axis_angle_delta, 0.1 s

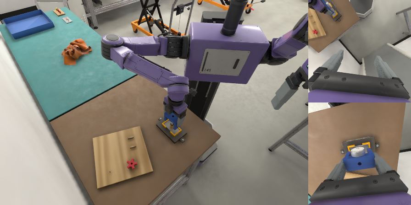R 361 -218 113, 0 0 -100, 70 71 0, 79. L 531 62 460, 0 0 -100, 0 100 0, 94. Base. Camera 825 -265 787, -63 -6 -78, -10 100 1

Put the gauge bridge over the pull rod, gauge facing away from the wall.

right position: -0.1 0.1 -0.4; rotation: 0.42 -0.82 -0.40 0.1; gripper: 6.9
left position: -0.1 0.1 0.0
base: 0.0 0.0 0.0
